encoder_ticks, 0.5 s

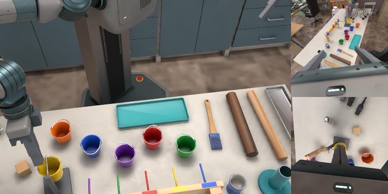R joints 50 112 -50 125 90 -72 139, 377 -616 146, 25 -14 -96, -83 47 -29, 2. L joints 87 33 -51 83 118 -87 140, 643 74 357, -6 -79 -61, -99 11 -4, 128. Torso joints 604. Camera 839 -663 881, -44 44 -79, 70 71 0
2618,3323,1479,3468,3069,1224,3632,2,3037,2426,1469,2992,3391,1062,3641,128,604

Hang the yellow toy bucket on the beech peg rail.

2625,3332,1552,3594,3091,1171,3743,0,3036,2424,1468,2988,3390,1061,3639,128,604
